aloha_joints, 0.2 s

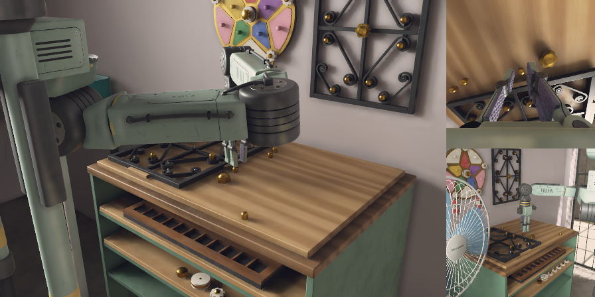R joints 65 94 -85 118 96 -93 -20, 651 -39 61, 0 0 -100, -96 28 0, 24. Torso joints 620. Base. Camera -136 -697 477, 70 62 -36, 66 -75 -2
[1.129, 1.633, -1.478, 2.068, 1.669, -1.620, -0.345, 0.20, 0.620, 0.000, 0.000, 0.000]

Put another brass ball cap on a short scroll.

[1.127, 1.616, -1.499, 2.072, 1.645, -1.608, -0.340, 0.20, 0.620, 0.000, 0.000, 0.000]
